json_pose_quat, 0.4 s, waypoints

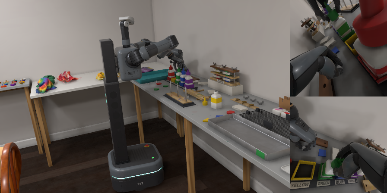R 519 143 132, 1 1 -100, 95 -31 0, 28, tips 16 25 123, 26 70 125, 6 68 124, -13 42 57. L 600 282 19, 1 0 -100, -14 99 0, 5, tips 16 -36 123, 24 -57 125, 6 -57 125, -14 -42 57. Base. Camera -246 -2224 669, 17 94 -29, 97 -21 -10
{"right": {"position": [0.519, 0.143, 0.132], "rotation": [0.001, -0.808, -0.589, -0.004], "gripper": 0.028, "thumb": [0.016, 0.025, 0.123], "index": [0.026, 0.070, 0.125], "middle": [0.006, 0.068, 0.124], "ring": [-0.013, 0.042, 0.057]}, "left": {"position": [0.600, 0.282, 0.019], "rotation": [0.003, -0.069, 0.998, 0.001], "gripper": 0.005, "thumb": [0.016, -0.036, 0.123], "index": [0.024, -0.057, 0.125], "middle": [0.006, -0.057, 0.125], "ring": [-0.014, -0.042, 0.057]}, "base": [0.000, 0.000, 0.000]}

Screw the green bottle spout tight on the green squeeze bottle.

{"right": {"position": [0.518, 0.143, 0.132], "rotation": [-0.004, -0.880, -0.475, -0.002], "gripper": 0.029, "thumb": [0.016, 0.024, 0.123], "index": [0.026, 0.071, 0.125], "middle": [0.006, 0.069, 0.124], "ring": [-0.013, 0.042, 0.058]}, "left": {"gripper": 0.000, "thumb": [0.017, -0.045, 0.120], "index": [0.024, -0.052, 0.123], "middle": [0.006, -0.053, 0.123], "ring": [-0.013, -0.042, 0.057]}}
